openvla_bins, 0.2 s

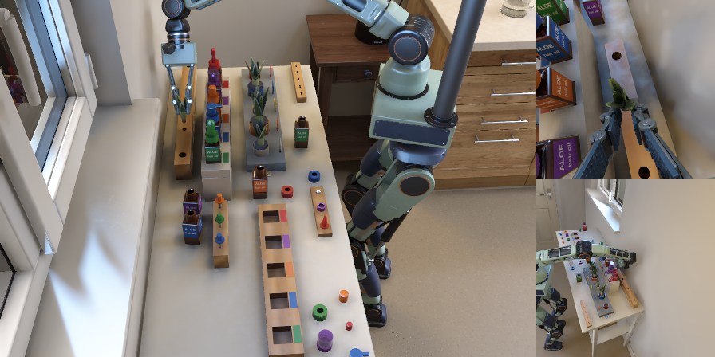R -249 -208 1571, 3 98 21, -100 4 -5, 16. Base. Camera 1067, 0 -72 -69

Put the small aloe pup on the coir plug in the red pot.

131 96 134 128 128 128 26 128 128 128
